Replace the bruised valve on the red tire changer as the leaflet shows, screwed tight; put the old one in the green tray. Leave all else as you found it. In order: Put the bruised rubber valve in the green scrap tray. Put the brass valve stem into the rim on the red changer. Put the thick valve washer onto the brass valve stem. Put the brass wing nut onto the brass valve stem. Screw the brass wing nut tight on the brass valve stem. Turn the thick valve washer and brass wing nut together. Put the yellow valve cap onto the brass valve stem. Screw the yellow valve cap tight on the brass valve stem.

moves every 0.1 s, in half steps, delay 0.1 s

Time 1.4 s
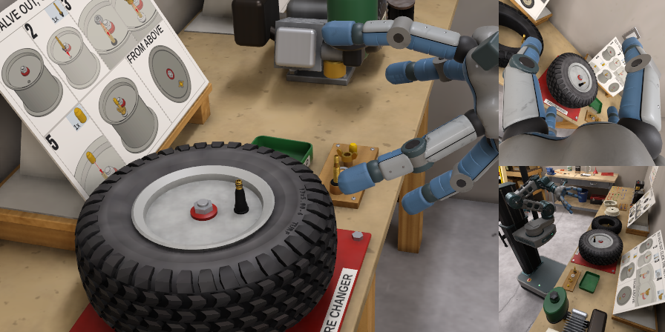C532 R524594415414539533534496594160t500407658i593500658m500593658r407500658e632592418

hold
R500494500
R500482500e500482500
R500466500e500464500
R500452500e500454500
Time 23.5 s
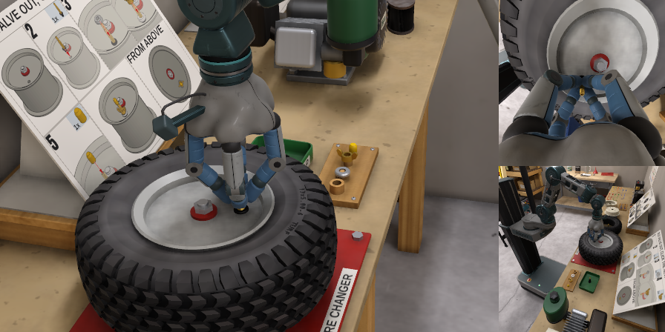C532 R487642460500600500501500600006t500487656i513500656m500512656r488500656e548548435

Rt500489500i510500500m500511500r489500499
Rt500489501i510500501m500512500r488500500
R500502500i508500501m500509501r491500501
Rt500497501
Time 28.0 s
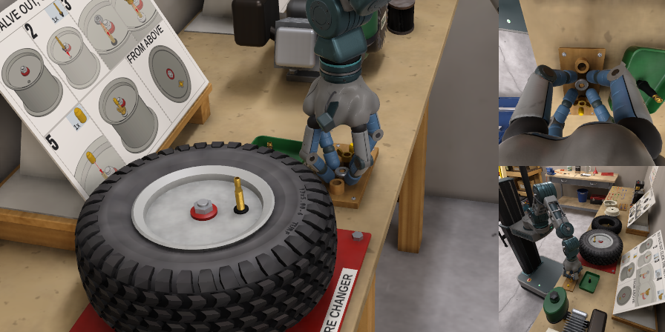C532 R524674518500600500454500589027t500477657i523500657m500523657r477500657e557560476

Rt500504500i496500500m500496500r504500500
Rt500505498i493500497m500492497r508500497
Rt500515492i477500487m500477487r523500487
Rt500523485i465500475m500465475r535500476
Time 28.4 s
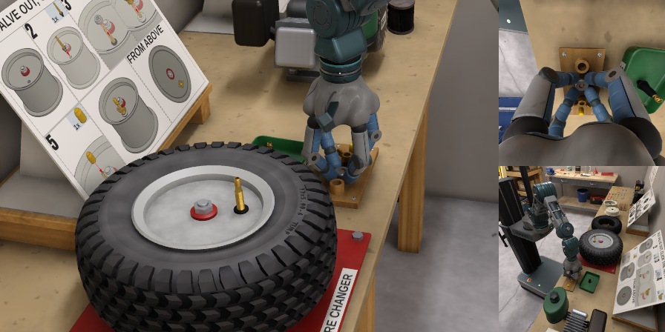C532 R524674518500600500454500589020t500481657i519500657m500520657r480500657e557560476

Ri467500477m500467477r533500477
R500496500t500521487i468500477m500467477r533500477
R499490498t500522486i466500475m500464474r536500474
R498480494500494500500i465500474m500464473r536500473
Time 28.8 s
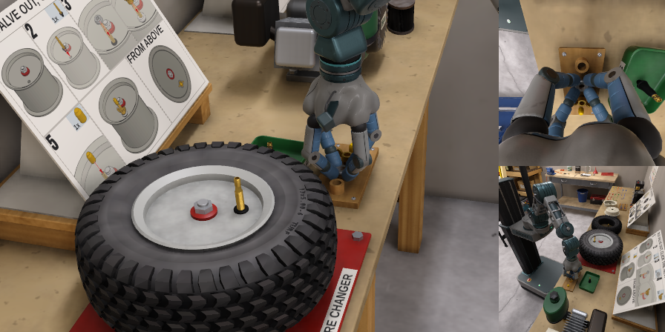C532 R524673518500600500454500589015t500483655i517500655m500518656r482500656e557560476

R492466488500486500500
R486448479500474500500
R479432468500460500500
R472420458499446498500
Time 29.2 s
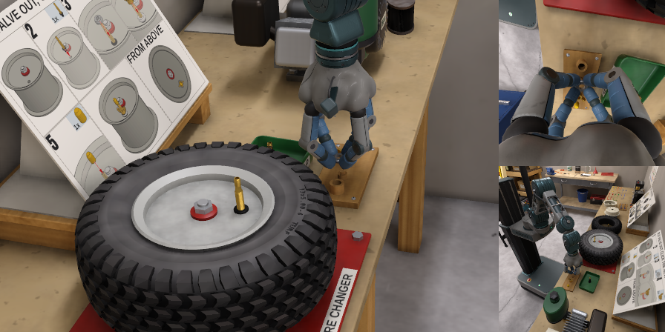C532 R522664514500600500442499581015t500483655i517500655m500518656r482500656e559556472

R465410447499436498500
R459408441500428500500e520470453
R456412435498422501500
R454422430498422499500
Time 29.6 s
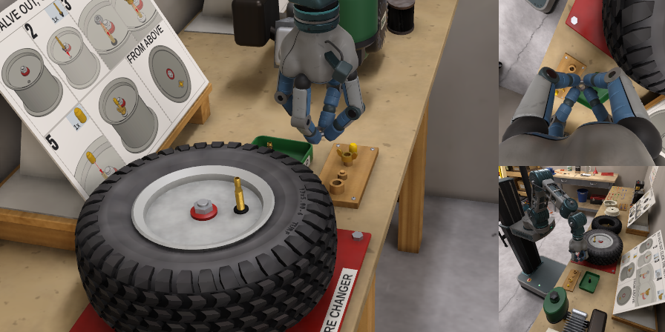C532 R514645503499600501410499544015t500483655i517500655m500518656r482500656e563549461

R446436422499422498500
R441452412499422498500
R438468409499422498500
R435478406498424501500
